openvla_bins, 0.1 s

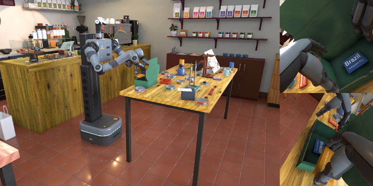R -4 -185 2063, -1 95 32, 67 -23 70, 80, tips 17 -4 124, 28 92 125, 6 93 125, -17 93 121. L 77 -237 2209, 1 95 31, -88 -14 46, 96, tips 17 11 123, 29 -102 125, 6 -105 124, -18 -102 121. Base. Camera 615, 0 -95 -32

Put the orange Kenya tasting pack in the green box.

139 125 144 126 117 124 173 128 128 128 128 128 128 128 128 128 128 128 128 136 120 146 129 130 129 255 128 128 128 128 128 128 128 128 128 129 127 128 128 128 128
